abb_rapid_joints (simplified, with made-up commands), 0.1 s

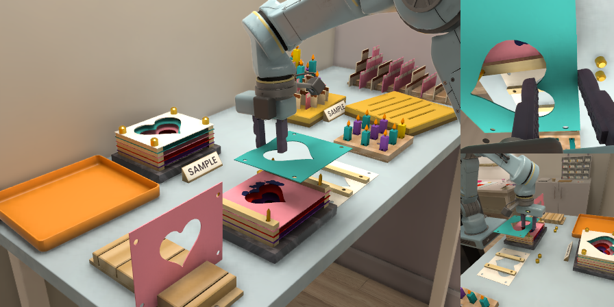R joints 23 32 5 83 -29 84 -130, 563 -184 911, -11 0 -99, 99 -2 -11, 35. Torso joints 366. Base. Camera 114 467 1264, 59 -69 -42, -76 -65 -2
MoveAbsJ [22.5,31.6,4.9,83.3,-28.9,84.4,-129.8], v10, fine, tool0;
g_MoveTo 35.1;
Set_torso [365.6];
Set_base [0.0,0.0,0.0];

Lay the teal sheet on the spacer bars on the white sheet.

MoveAbsJ [27.1,34.6,4.2,78.1,-30.2,86.8,-136.1], v400, fine, tool0;
g_MoveTo 25.6;
